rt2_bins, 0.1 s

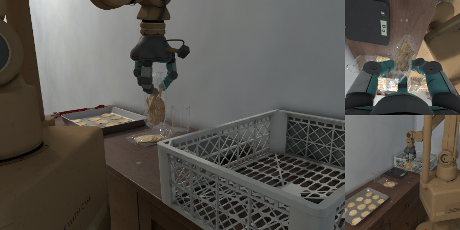R 275 251 222, -7 12 -99, -91 -40 1, 32, tips 0 -26 119, 23 13 118, -23 13 118. Camera 407 -448 308, -12 97 -23, 99 11 -3

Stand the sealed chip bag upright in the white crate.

0 128 128 128 128 128 128 221 128 128 128 128 128 128 128 128 128
